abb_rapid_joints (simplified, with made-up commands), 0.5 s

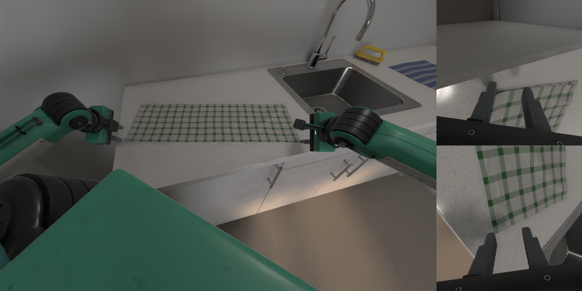R joints 81 33 -85 113 -128 68 -35, 614 -21 960, 54 32 -78, 67 39 63, 36. L joints 116 129 -110 140 60 -81 -47, 307 563 943, 42 25 -87, 75 44 49, 35. Torso joints 597. Camera 119 39 1384, 55 32 -77, 50 -87 0
T_ROB_R: MoveAbsJ [80.9,32.7,-84.8,112.8,-127.8,68.1,-35.2], v10, fine, tool0;
T_ROB_R: g_MoveTo 35.6;
T_ROB_L: MoveAbsJ [115.6,128.9,-110.0,140.3,60.1,-80.6,-47.1], v10, fine, tool0;
T_ROB_L: g_MoveTo 35.4;
Set_torso [597.5];

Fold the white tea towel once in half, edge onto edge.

T_ROB_R: MoveAbsJ [86.8,33.3,-81.0,113.8,-119.8,72.4,-37.0], v150, fine, tool0;
T_ROB_R: g_MoveTo 64.6;
T_ROB_L: MoveAbsJ [116.7,114.5,-97.8,124.5,81.0,-99.5,-50.9], v200, fine, tool0;
T_ROB_L: g_MoveTo 64.3;
Set_torso [598.7];
